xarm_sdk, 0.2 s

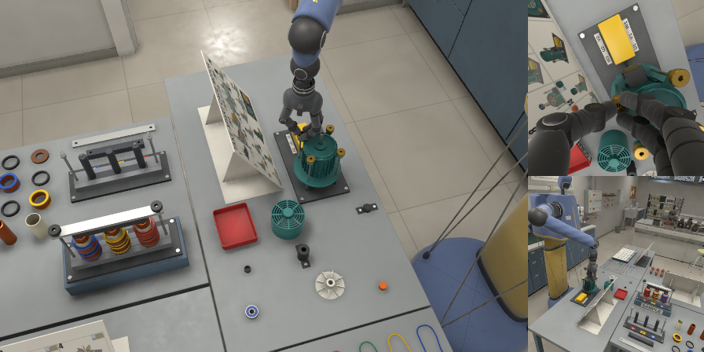R 679 -393 198, -1 1 -100, -88 47 2, 0, tips 0 -10 174, 15 14 178, -15 11 178. Base. Camera 1033 484 1357, -15 -54 -83, -96 27 0
arm.set_servo_cartesian([679.0, -392.8, 198.0, 179.1, 0.0, -118.2])
arm.set_gripper_position(1)
arm.move_thumb(0.0, -10.1, 174.4)
arm.move_index(15.2, 13.7, 177.9)
arm.move_middle(-15.2, 11.4, 177.6)
base.move(0.0, 0.0, 0.0)

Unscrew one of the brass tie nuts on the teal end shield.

arm.set_servo_cartesian([678.3, -391.2, 195.4, 179.0, 0.0, -92.7])
arm.set_gripper_position(0)
arm.move_thumb(0.0, -3.1, 172.4)
arm.move_index(15.2, 4.7, 174.9)
arm.move_middle(-15.2, 4.4, 174.6)
base.move(0.1, 0.0, 0.0)
